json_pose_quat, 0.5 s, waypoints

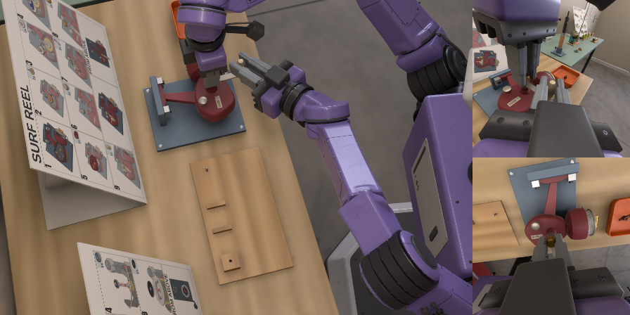R 513 -256 117, 0 0 -100, 20 -98 0, 17. L 453 -270 122, 68 -72 -17, -73 -69 0, 16. Base. Camera 491 477 1321, -1 -42 -91, -100 8 -3
{"right": {"position": [0.513, -0.256, 0.117], "rotation": [0.001, -0.995, -0.098, 0.000], "gripper": 0.017}, "left": {"position": [0.453, -0.270, 0.122], "rotation": [0.254, 0.702, -0.304, 0.591], "gripper": 0.016}, "base": [0.000, 0.000, 0.000]}

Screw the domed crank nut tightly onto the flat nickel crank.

{"right": {"position": [0.512, -0.256, 0.117], "rotation": [0.002, -0.989, -0.150, 0.000], "gripper": 0.032}, "left": {"gripper": 0.000}, "base": [0.000, 0.000, -0.001]}
